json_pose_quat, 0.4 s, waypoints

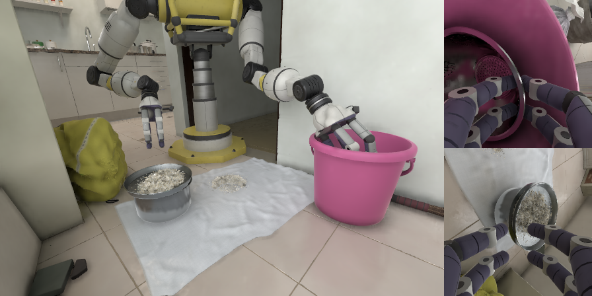R 439 -395 246, 67 -6 -74, 74 -2 68, 36, tips 30 -31 235, 29 30 234, -29 31 235, -29 -31 235. L 1015 223 213, 67 14 -73, 72 -36 59, 0, tips 29 12 233, 29 -12 234, -29 -13 233, -29 10 233. Camera 1430 -434 513, -88 34 -32, 37 93 -5
{"right": {"position": [0.439, -0.395, 0.246], "rotation": [0.274, 0.672, 0.646, 0.238], "gripper": 0.036, "thumb": [0.030, -0.031, 0.235], "index": [0.029, 0.030, 0.234], "middle": [-0.029, 0.031, 0.235], "ring": [-0.029, -0.031, 0.235]}, "left": {"position": [1.015, 0.223, 0.213], "rotation": [0.149, 0.753, 0.548, 0.334], "gripper": 0.000, "thumb": [0.029, 0.012, 0.233], "index": [0.029, -0.012, 0.234], "middle": [-0.029, -0.013, 0.233], "ring": [-0.029, 0.010, 0.233]}}

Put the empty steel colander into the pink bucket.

{"right": {"position": [0.439, -0.396, 0.252], "rotation": [0.277, 0.672, 0.644, 0.238], "thumb": [0.030, -0.031, 0.234], "ring": [-0.029, -0.031, 0.234]}, "left": {"position": [1.017, 0.226, 0.187], "rotation": [0.152, 0.750, 0.560, 0.317], "thumb": [0.029, -0.004, 0.225], "index": [0.029, 0.013, 0.221], "middle": [-0.029, 0.013, 0.220], "ring": [-0.028, -0.014, 0.221]}}
